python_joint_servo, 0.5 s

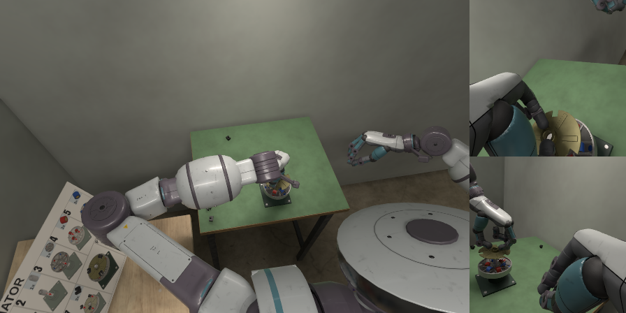R joints 51 76 -22 126 108 -46 -3, 565 -223 185, -8 50 -86, 75 60 28, 0, tips 20 51 152, 30 65 155, 5 64 154. L joints 107 53 -83 136 54 -70 57, 568 56 125, 0 -2 -100, -86 51 -1, 9, tips 24 -36 133, 26 -76 135, 9 -56 81. Torso joints 429. Base. Camera 45 285 1029, 58 -8 -81, -13 -99 0
right.servo_j([0.882, 1.326, -0.377, 2.197, 1.883, -0.799, -0.046])
right.gripper.move(0.000)
right.move_thumb(0.020, 0.051, 0.152)
right.move_index(0.030, 0.065, 0.155)
right.move_middle(0.005, 0.064, 0.154)
left.servo_j([1.869, 0.923, -1.456, 2.375, 0.938, -1.220, 0.992])
left.gripper.move(0.009)
left.move_thumb(0.024, -0.036, 0.133)
left.move_index(0.026, -0.076, 0.135)
left.move_middle(0.009, -0.056, 0.081)
torso.move(0.429)
base.move(0.000, 0.000, 0.000)

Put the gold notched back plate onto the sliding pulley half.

right.servo_j([0.879, 1.328, -0.375, 2.197, 1.885, -0.796, -0.048])
right.move_thumb(0.021, 0.054, 0.152)
right.move_index(0.030, 0.062, 0.154)
right.move_middle(0.006, 0.063, 0.154)
left.servo_j([1.861, 0.899, -1.467, 2.371, 0.910, -1.243, 1.005])
left.gripper.move(0.000)
left.move_thumb(0.024, -0.039, 0.132)
left.move_index(0.026, -0.072, 0.134)
left.move_middle(0.009, -0.056, 0.080)
